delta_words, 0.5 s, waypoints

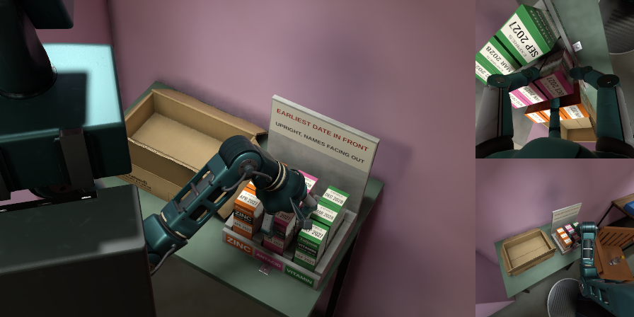R 122 1073 771, 10 98 15, -100 9 3, 59, tips 0 -38 152, 32 18 152, -34 20 153. Camera 2002, 2 76 65, 100 -3 0

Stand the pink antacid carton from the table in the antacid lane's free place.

R left 1 up 35 near 1 tipnear 1 ccw 1 tipright 1 open 3t500498500i503502501m499501500
